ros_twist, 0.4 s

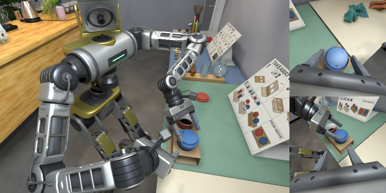R 416 -164 166, 12 80 -59, 99 -15 0, 58. L 454 -31 124, 64 -28 -72, -41 -91 0, 86. Base. Camera 504 -450 612, -40 67 -62, 86 51 0

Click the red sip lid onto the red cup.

right_twist: {linear: {x: 0.000, y: 0.000, z: 0.000}, angular: {x: 0.00, y: 0.00, z: 0.00}}
right_gripper: {position: 0.058}
left_twist: {linear: {x: -0.029, y: 0.153, z: 0.038}, angular: {x: 0.00, y: 0.00, z: 0.04}}
left_gripper: {position: 0.089}
cmd_vel: {linear: {x: 0.000, y: 0.000}, angular: {z: 0.000}}
